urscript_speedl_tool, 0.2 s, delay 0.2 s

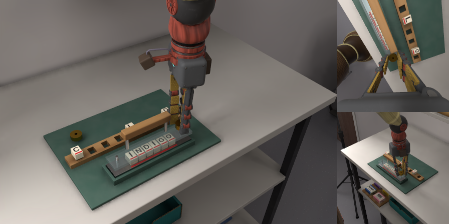R 47 523 604, 0 100 1, -28 -1 96, 26. Camera 597, 2 64 77, 100 -3 0

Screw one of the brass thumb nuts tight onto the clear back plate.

speedl(in_tool([-0.002, -0.002, -0.001, 0.02, -0.02, 1.92]), a=5)
rq_move(186)
